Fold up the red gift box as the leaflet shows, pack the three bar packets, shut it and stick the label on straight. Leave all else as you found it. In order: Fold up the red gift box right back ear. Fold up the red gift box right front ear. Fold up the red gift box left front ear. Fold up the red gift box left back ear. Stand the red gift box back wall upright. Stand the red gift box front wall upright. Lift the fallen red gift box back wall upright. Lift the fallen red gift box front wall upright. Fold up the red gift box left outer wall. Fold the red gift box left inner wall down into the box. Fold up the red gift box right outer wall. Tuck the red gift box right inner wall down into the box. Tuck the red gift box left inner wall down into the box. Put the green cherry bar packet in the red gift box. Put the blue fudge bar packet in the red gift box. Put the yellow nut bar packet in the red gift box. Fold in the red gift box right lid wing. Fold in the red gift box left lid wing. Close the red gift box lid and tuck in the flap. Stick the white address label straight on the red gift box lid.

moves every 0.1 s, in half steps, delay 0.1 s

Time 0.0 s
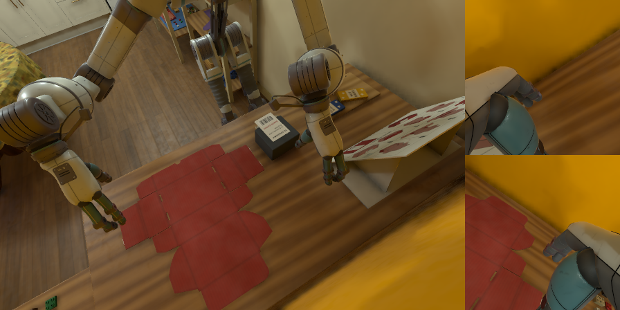C558 R404626300501600500549500413119t521486652i530630654m506630655e352619416 L546642329500600500451500587119t521514652i530370654m506370654e579643442

hold
R500494500 L500492500e488500501
R500476498e494476501 L502474498e466494504
R502456498498500498500e492454502 L501452496498500498500e450478507
R500440498e490440502 L501436496e446462508
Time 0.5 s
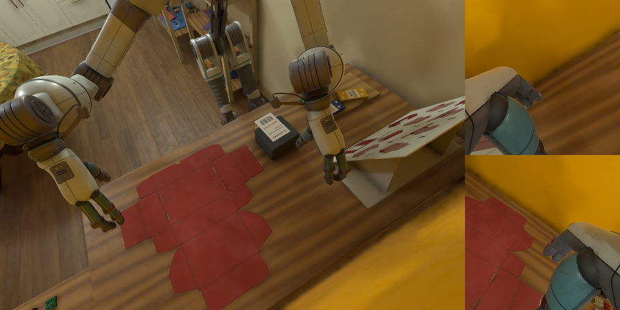C558 R404623300501600500549499413119t521486652i530630654m506630655e352618416 L547638329500600500451500587119t521514652i530370654m506370654e576643442

R500434500498500498500e492438500 L500430500498500498500e448454505
R500438500e494442499 L500438500e455454508
R502448500e496448501 L500448500e461452511
R500454500e497450503 L500456500500500498500e466452514
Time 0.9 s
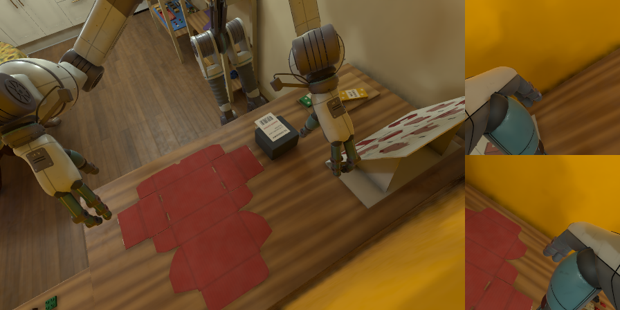C558 R404610300502600498549498413119t521486652i530630654m506630655e350606416 L547625328500600499451501587119t521514652i530370654m506370654e566634443

R500458500e497450503 L500458500e467452516
R498464502e495454505 L500468502e461454519
R498478502502500502500e495456507 L497480503502500502500e456458524
R497496503e496466509 L497502505e457472526
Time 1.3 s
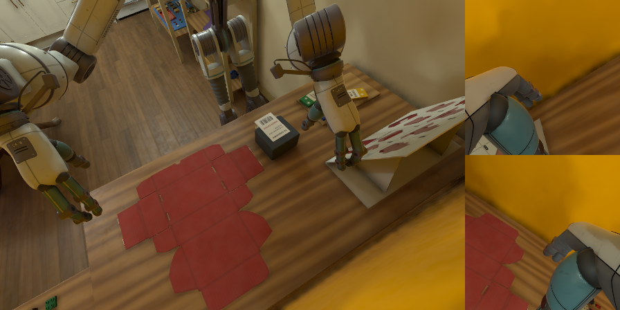C558 R404601300502600498549498413119t521486652i530630654m506630655e349596416 L547616328501600499451502587119t521514652i530370654m506370654e559624445

R498510502502500502500 L497514505502500502500e465492518
R498512502502500502500 L498518502
hold
R502490498
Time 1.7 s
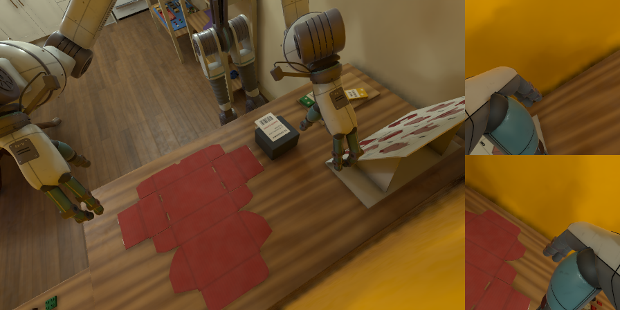C558 R404603300501600501549500413119t521486652i530630654m506630655e348591417 L546620330500600501451499587119t521514652i530370654m506370654e552622450

hold
L500498502
Li499500500m500508500
Li496500500m500532494
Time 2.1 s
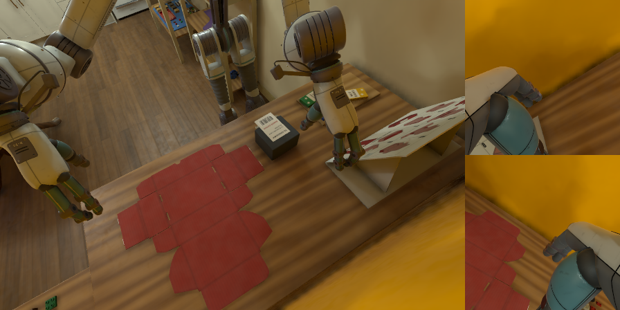C558 R404602300501600500549500413119t521486652i530630654m506630655e348591417 L546618329500600500451500587119t521514652i530370654m506370654e552622449

Li493500499m501561471
Li493500499m502562446
Lm502538453
hold
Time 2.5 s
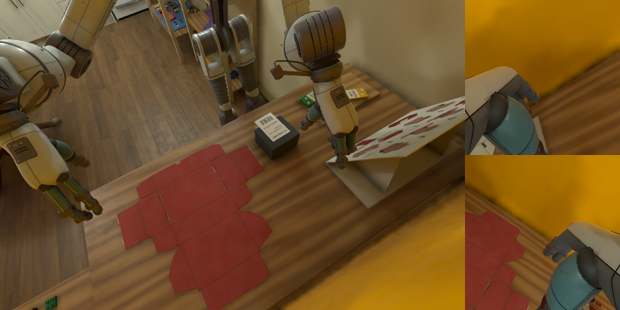C558 R404602300501600500549500413119t521486652i530630654m506630655e348591417 L546618329500600500451500587088t521514652i522371653m507440613e552622449

Lm501503491
Lm501501493
hold
Lm500500497
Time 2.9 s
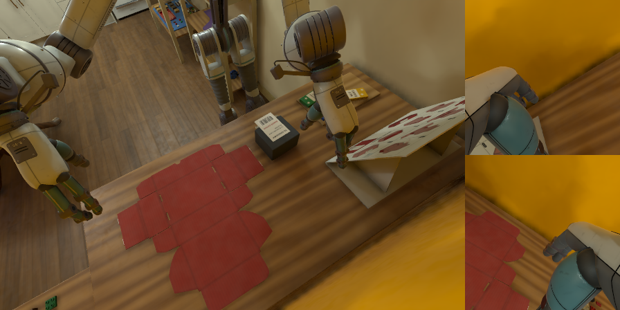C558 R404602300501600500549500413119t521486652i530630654m506630655e348591417 L546618329500600500451500587085t521514652i522371653m509446595e552621449

Ri499500500m500495500
Ri496500500m500471496
Ri494500499m501438475
Ri493500499m502438452
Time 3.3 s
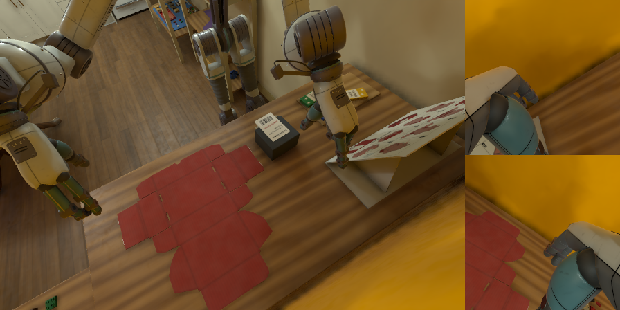C558 R404602300501600500549500413112t521486652i527629654m506609652e348591417 L546618329500600500451500587085t521514652i522371653m509446593e552621449

Rm502461449
Rm502485469
Rm501496489
Rm500498493
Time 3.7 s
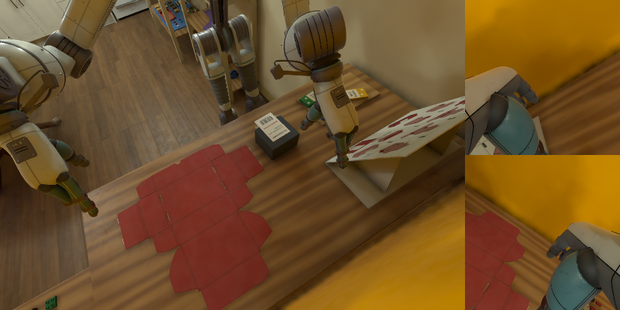C558 R404602300501600500549500413085t521486652i522630653m508555599e348591417 L546618329500600500451500587085t521514652i522371653m509446593e552621449

hold
hold
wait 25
B500498500
B499495500
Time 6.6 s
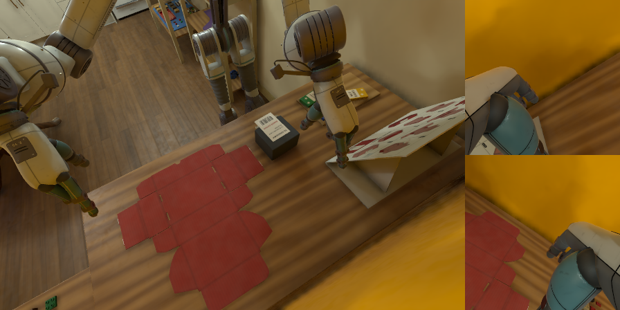C558 R404602300501600500549500413085t521486652i522630653m508554593e348591417 L546618329500600500451500587085t521514652i522371653m509446593e552621449

B498491500
B497488500
B497485501
B497482501
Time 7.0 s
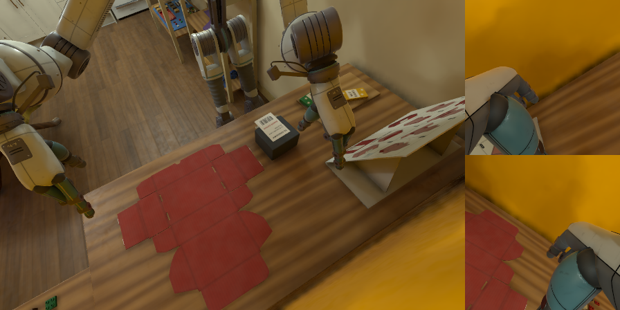C558 R401602299501600500549500413085t521486652i522630653m508554593e345591416 L544618328500600500451500587085t521514652i522371653m509446593e549621448

B496479501
B495476500
B495473500
B495471501
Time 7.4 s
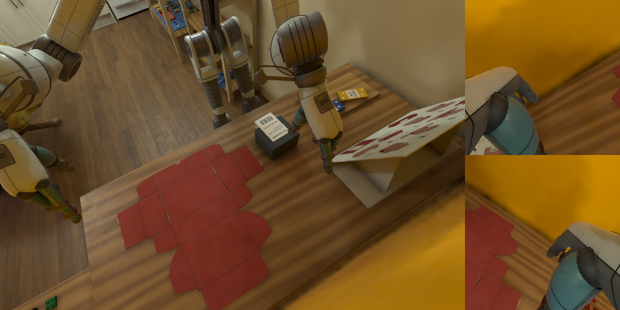C558 R394602297501600500549500413085t521486652i522630653m508554593e338591413 L536618326500600500451500587085t521514652i522371653m509446593e542621446

B494469501
B493467501
B493464501
B493463501
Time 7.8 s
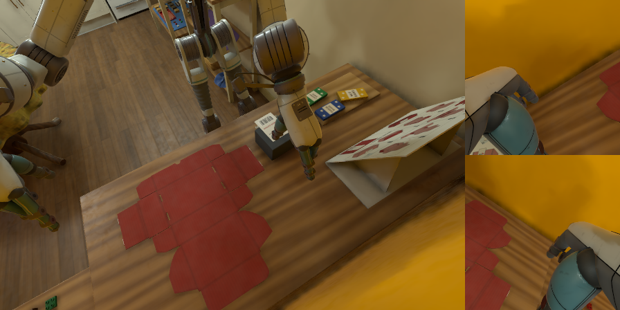C558 R382602292501600500550500413085t521486652i522630653m508554593e326591409 L525618322500600500450500587085t521514652i522371653m509446593e530621442

B493461501
B492460501
B492459501
B492458501
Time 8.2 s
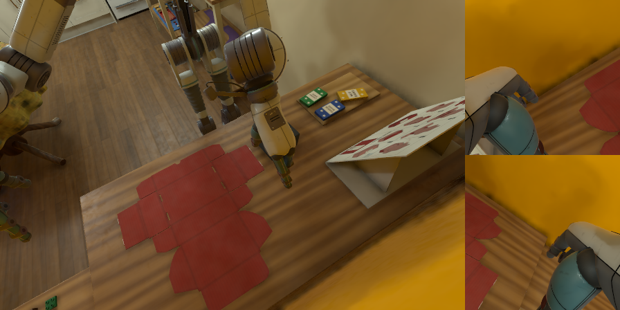C558 R368602287501600500550500413085t521486652i522630653m508554593e311591403 L510618317500600500450500587085t521514652i522371653m509446593e515621437

R500500500 B492457501
B491457501
B491457501
B492457501
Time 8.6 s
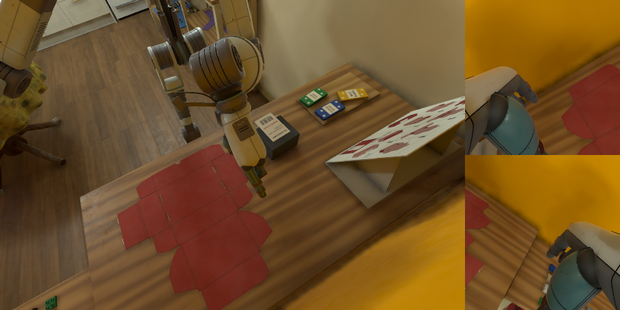C558 R352602281501600500550500413085t521486652i522630653m508554593e295591397 L494618312500600500450500587085t521514652i522371653m509446593e498621432

B492458501
B492459501
B492459501
B493460501
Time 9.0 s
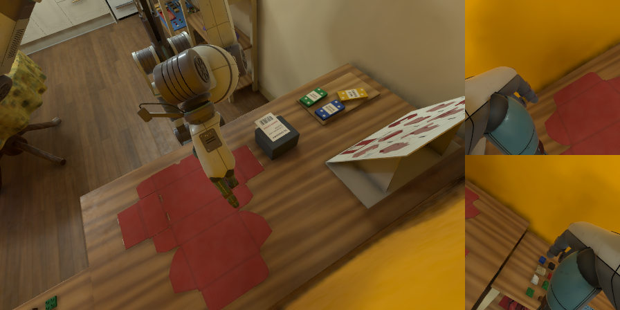C558 R336602275501600500550500414085t521486652i522630653m508554593e279591392 L478618306500600500450500586085t521514652i522371653m509446593e482621426

B493462501
B493464501
B493465501
B493467501
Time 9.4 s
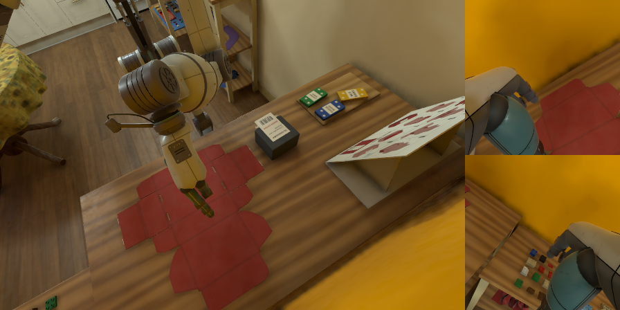C558 R321602270501600500551500414085t521486652i522630653m508554593e264591386 L463618301500600500449500586085t521514652i522371653m509446593e467621421

B494470501
B495472501
B495475501
B496477501
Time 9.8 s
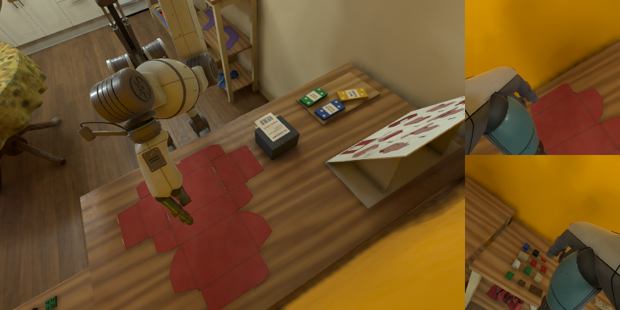C558 R310602266501600500551500414085t521486652i522630653m508554593e252591381 L452618297500600500449500586085t521514652i522371653m509446593e455621417

B496481500
B497483500
B497486500
B498489501
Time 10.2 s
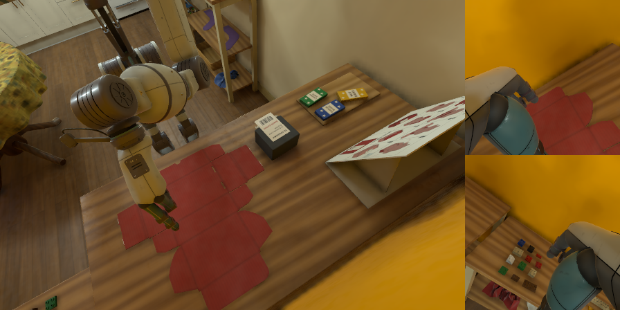C558 R302602263501600500551500414085t521486652i522630653m508554593e244591379 L444618294500600500449500586085t521514652i522371653m509446593e448621415

B499493500
hold
hold
hold
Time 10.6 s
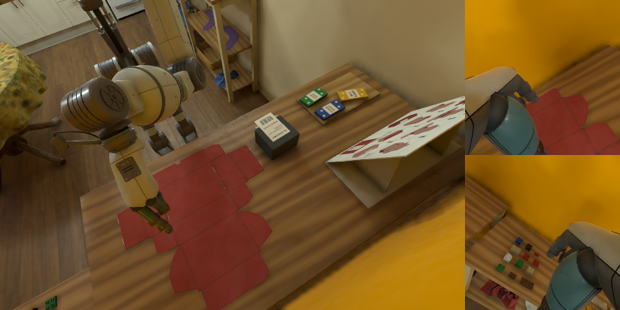C558 R299602261501600500551500414085t521486652i522630653m508554593e241591377 L441618293500600500449500586085t521514652i522371653m509446593e444621413

hold
hold
hold
hold
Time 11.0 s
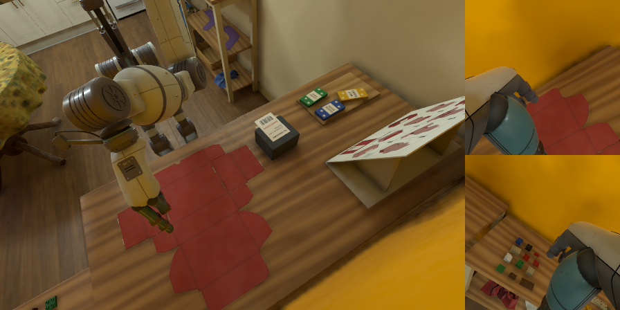C558 R300602262501600500551500414085t521486652i522630653m508554593e242591377 L441618293500600500449500586085t521514652i522371653m509446593e445621413

hold
hold
hold
hold
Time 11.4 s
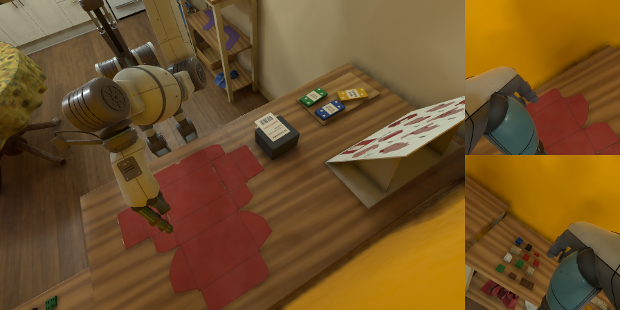C558 R300602262501600500551500414085t521486652i522630653m508554593e241591377 L441618293500600500449500586085t521514652i522371653m509446593e445621413

hold
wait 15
R533516501500490500500t500503501i500490502 L510516518500520500500t500499501i500501501e556502529
R564532502500480498500t500507501i500486502 L518532535500542500500e613498557
R585544506500474498500t500510501i500485501 L531544548500554500500e646490576
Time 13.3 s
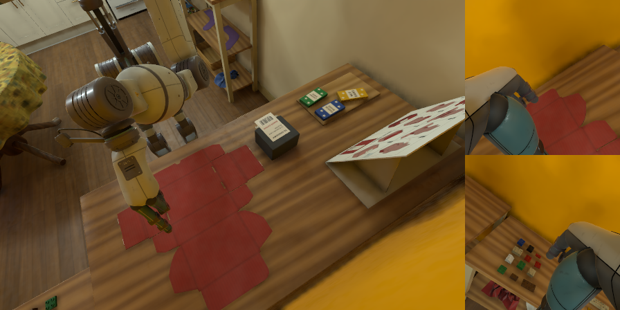C558 R303604262501600500555499416081t521488652i522623654m508554593e242591377 L442620295501600500456500590085t522514652i521370653m509446593e448621415

R587540505498472498500t500510500i500488500 L531542548500556502500e625486575
R585540504498472498500t500510500i500490500 L527542549500556502500e596490571
R580544503499474496500t500510500i500490496 L521542547501556504500
R579544503499474496500t500511500i501490490 L520542545500554502500
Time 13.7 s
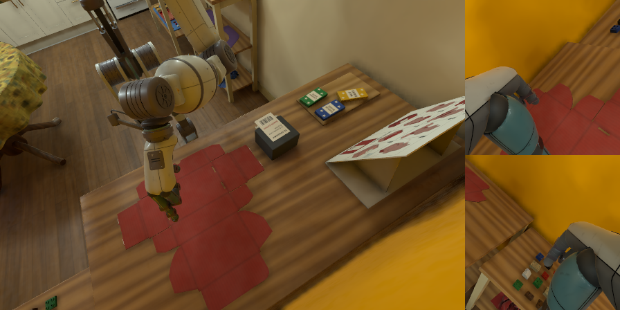C558 R321612262502600499569498428059t522501653i522607654m508554593e246593373 L448629305502600500493500600083t522513652i522374654m509446593e472620429

R580542503499474496500t500510499i502490485 L525540546500554502500
R585542504499474496500t500510494i501496492e539522475 L527544547502554502500
R585542504500474498500t501511485i501496492e545524473 L529544547503556503500
R583542504500474498500t502510487i500499500 L527542545501556504500
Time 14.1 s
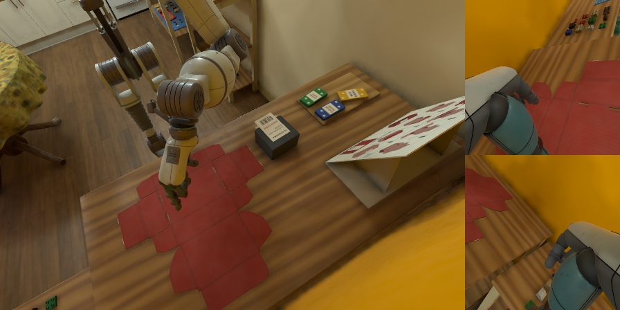C558 R337621263504600499581496442039t522515650i523595641m508554593e252597368 L452637314502600501530499595083t522513652i522374654m509446593e484618441

R580542503499474496500t501510499i502492495m501500498 L527540545500554502500
R581544504499472496500t499497503i500500498m501500500 L525544546502554502500
R580542503499472496500t500500494 L525542546502554502500
R582540502498474498500t501507492i501496498m500500499 L527540545500556502500
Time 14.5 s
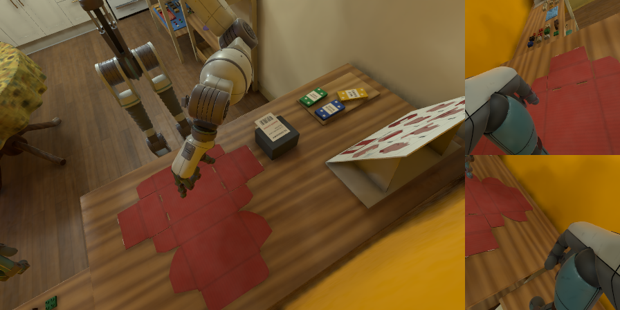C558 R354629264506600500591495459030t523522644i524591636m509554592e262601362 L457645323502600501563498578082t522513652i522374654m509446593e493613448

R582542502500474498500t501501494i500501500m499500500 L524540544500552502500
R583542504499474496500t501498497 L516526527502534502500
R582540502499474496500t500496498m500500501 L507510511
R580542503499474496500
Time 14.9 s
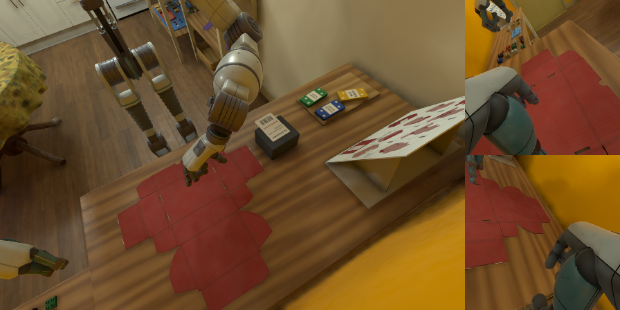C558 R371638265507600500597493476029t524524635i524593636m508554592e273605356 L461652330501600501583498556082t522512652i522374654m509446593e498610451

R582542502500474498500 L500500500500500500500
R583542504498474498500e573520478 L500500500
R583542504498474498500
R583542504500474498500
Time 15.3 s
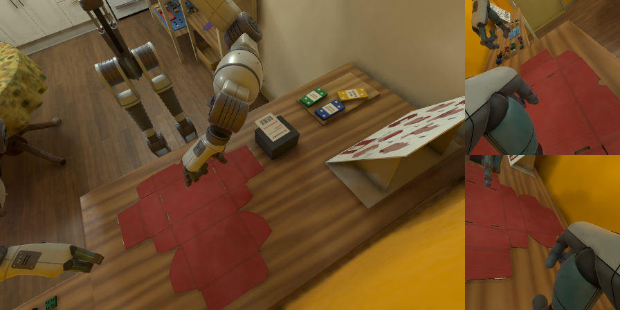C558 R388646265508600501599492494030t524523634i524593636m509554593e287608350 L461652330502600501583498556082t521512652i522374654m509446593e498610451

R582540502500474498500
R583540504499474496500
R577540503497476497500
R550524503498484498500
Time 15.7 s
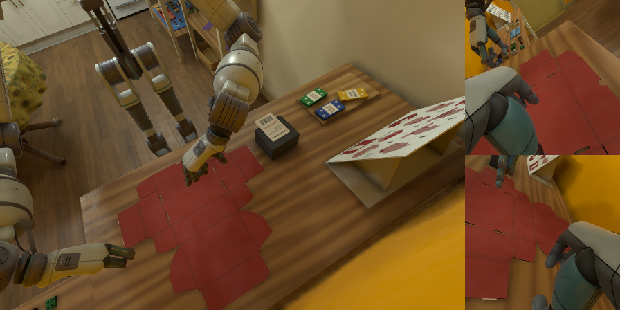C558 R405654266510599502599490513030t524523634i524593636m509554593e303610345 L461652330502600501583498556082t521513652i522374654m509446593e498610451

R520508500
hold
hold
hold
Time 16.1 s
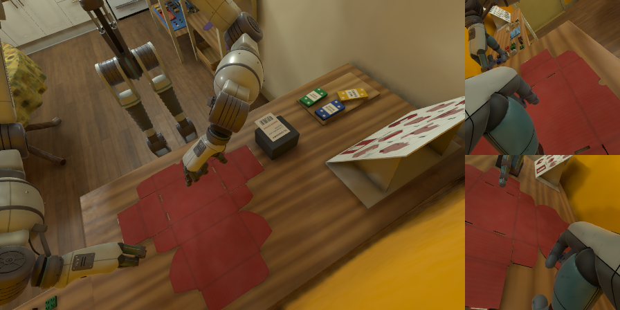C558 R409657266510599502598490518030t524523634i524593636m509554593e309610343 L461652330501600501583498556082t521513652i522374654m509446593e498610451

hold
R500500500
hold
hold
hold
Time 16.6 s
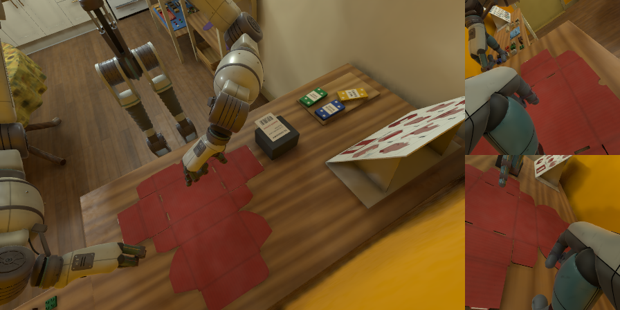C558 R409657266510599501598490518030t524523634i524593636m509554593e309610343 L461652330501600501583498556082t521513652i522374654m509446593e498610451

hold
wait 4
Le518484500
Le541462499
Le555446498
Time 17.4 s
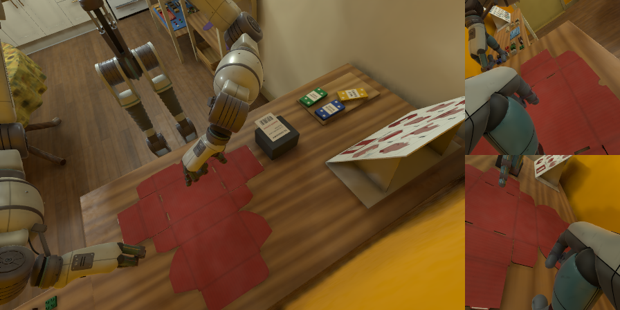C558 R409657266510599502598490518030t524523634i524593636m509554593e309610343 L461652330501600501583498556082t521513652i522374654m509446593e499609451

L500500500e552442496
Le550442493
Le545440492
Le543440490
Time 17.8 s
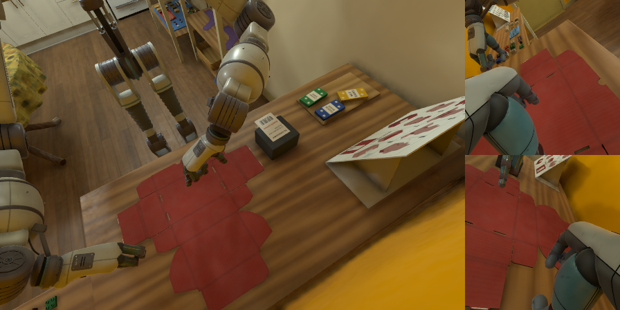C558 R409656266510599501598490518030t524523634i524593636m509554593e309610343 L461652330502600501583498556082t521513652i522374654m509446593e509598450

L500500500e541440489
Le536442488
L498502502e533442484
Le531440483
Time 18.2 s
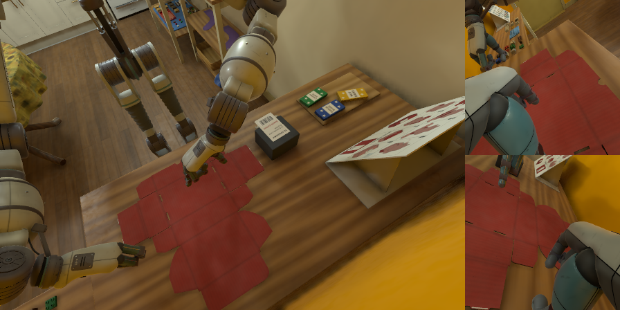C558 R409657266510599502598490518030t524523634i524593636m509554593e309610343 L461652330502600501583498556082t521513652i522374654m509446593e517586447

Le527440482
hold
Le509480494
hold
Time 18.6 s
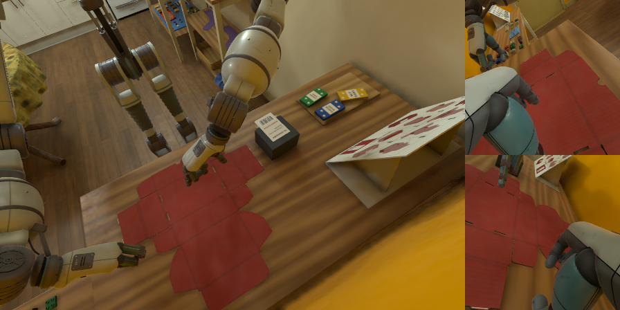C558 R409656266510599501598490518030t524523634i524593636m509554593e309610343 L461652330502600500583498556082t521513652i522374654m509446593e523575444

hold
hold
hold
hold
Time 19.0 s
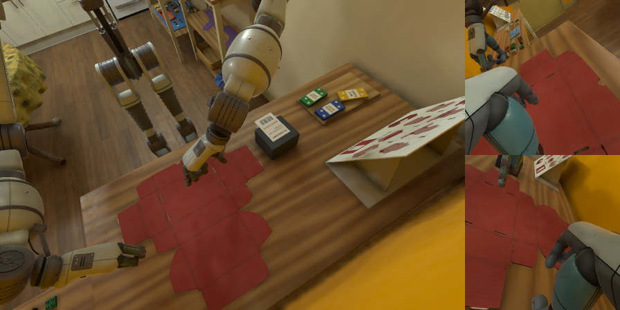C558 R409656266510599501598490518030t524523634i524593636m509554593e309610343 L461652330502600501583498556082t521513652i522374654m509446593e523574444

hold
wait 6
L504526501
L507550503
L507562505
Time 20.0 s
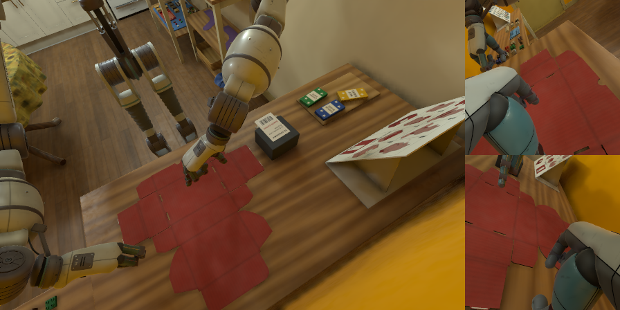C558 R409656266510599501598490518030t524523634i524593636m509554593e309610343 L461653330502600500583498556082t521513652i522374654m509446593e523575444

L506548501
L504538499
L500534500
L500532500
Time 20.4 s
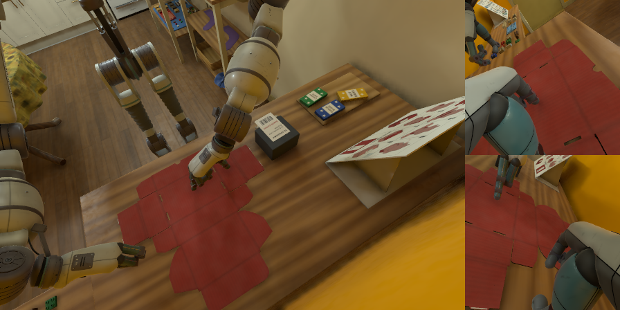C558 R409656266510599501598490518030t524523634i524593636m509554593e309610343 L462664331501600501583498556082t521513652i522374654m509446593e520580444

L500530500
L500522502
L500522502i500498499
Li500497499
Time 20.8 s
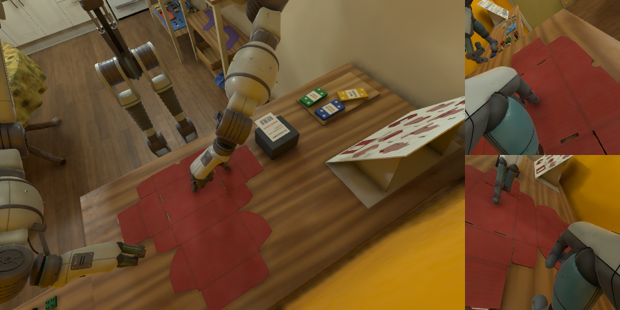C558 R409656267510599501598490518030t524523634i524593636m509554593e309610343 L462667331500600499583500556083t521513652i521374654m509446593e519582445

Lt501499501
hold
Lt501498501i501496499
L498520498t501498500
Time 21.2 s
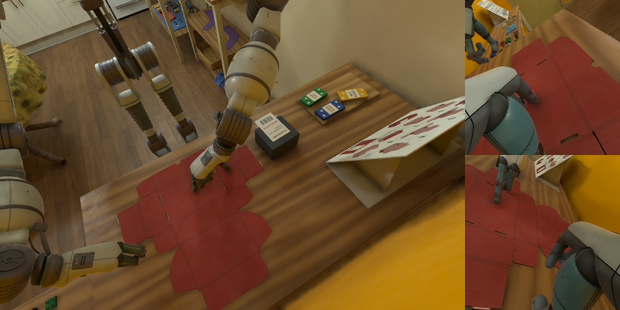C558 R409657267510599502598490518030t524523634i524593636m509554593e309610343 L462667331501600500583500556083t521513652i521373654m509446593e519582445

R503498495 L488520492e494502483
R505498497 L477522487i501496499e488504476
R505498497 L465520481
R503498497 L459520481t501494501
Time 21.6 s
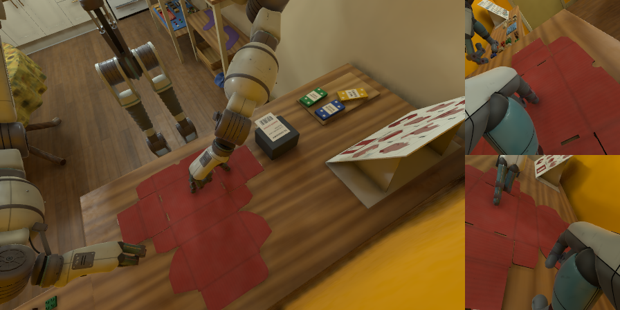C558 R409656267510599501598490518030t524523634i524593636m509554593e309610343 L461667330500600499583500556087t521516651i521372653m509446593e519582443

R503498497 L456520479
L457520481t500493502
R505498497 L459520481t500492502
L463520482i501500500
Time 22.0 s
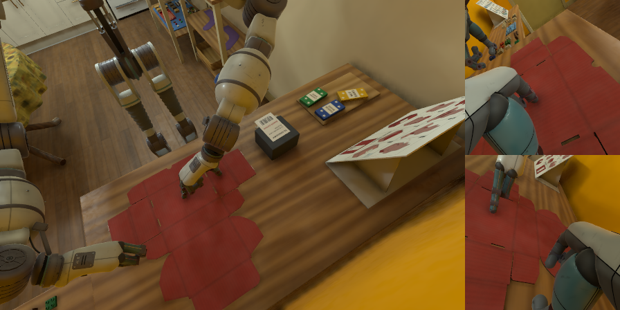C558 R410656267510599501598490518030t524523634i524593636m509554593e309610343 L453667325501600500583499556086t522514651i521370652m509446593e516583437

R503498497 L477520489i502500500
hold
L496520501
hold
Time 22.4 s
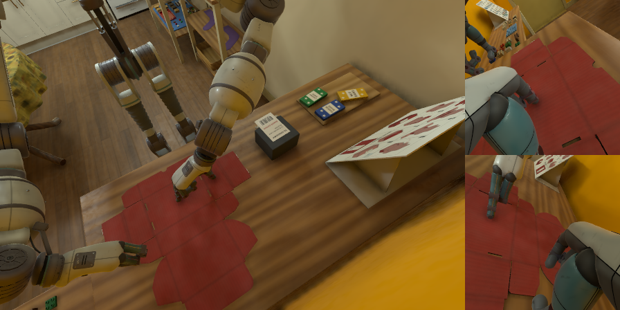C558 R410656267510599501598490518030t524523634i524593636m509554593e310610343 L449667323501600500583500556084t522514651i521373653m509446593e514584435

Lt500493501
hold
R501502496 Li502497499
R501504494
hold
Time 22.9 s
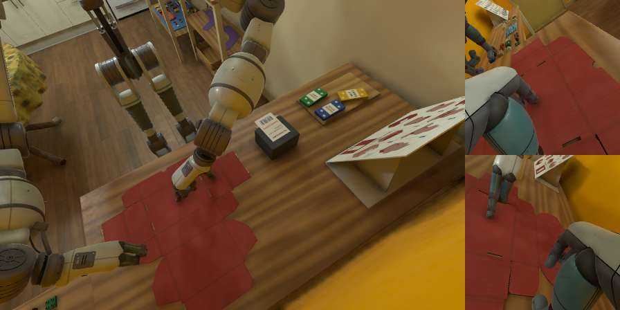C558 R410656267510599501598490518030t524523634i524593636m509554593e310610343 L449667323501600500583499556082t522512652i521373653m509446593e514584434

Li503497499
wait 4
Li502497499
hold
hold
R506528499 L498558502t499495501
R510554500500498500500 L498594502e473534490
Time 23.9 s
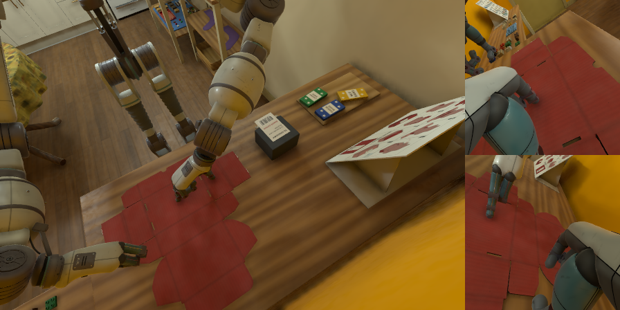C558 R410656266510599501598490518030t524523634i524593636m509554593e310610343 L449667323501600500583499556082t522512652i522372653m509446593e514584434

R511568502 L499630506e465548489
R502492489500500500500 L502506491500500500500t497489503i500500499
R499462486500502500500 Li501500499
Li501499499
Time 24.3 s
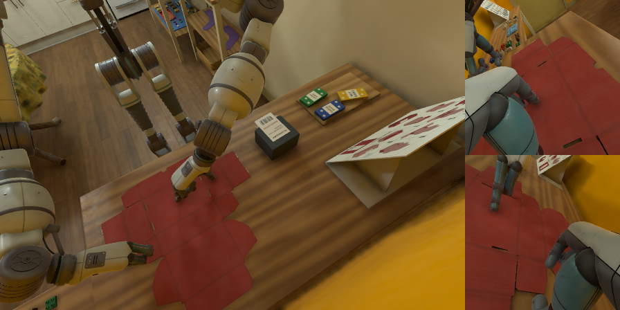C558 R411661267510599501598490518030t524523634i524593636m509554593e312611344 L448666322500600499582500557080t521510652i522375654m509446593e513584434

Li500497498
Li499495498
R502506500 Lt499496500i499493497
R504538499 L502516500t500499499i499489495
